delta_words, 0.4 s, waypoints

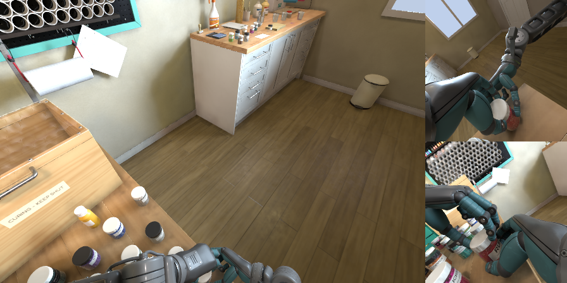R -23 648 97, -87 37 -32, -34 1 94, 40, tips 15 18 124, 23 74 125, 7 74 125, -10 43 56. L -28 601 94, -1 100 0, -82 -1 -57, 40, tips 16 -19 124, 24 -74 125, 6 -75 125, -10 -43 56. Base. Camera 678, 0 71 70, 100 0 0

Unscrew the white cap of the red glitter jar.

R right 1 down 1 near 1 cw 3 close 15t503539487i498479494m499480492r500500500 L left 2 up 1 away 2 tipaway 1 ccw 40 close 15t500478495i498510498m500511498r500501500 B500500500
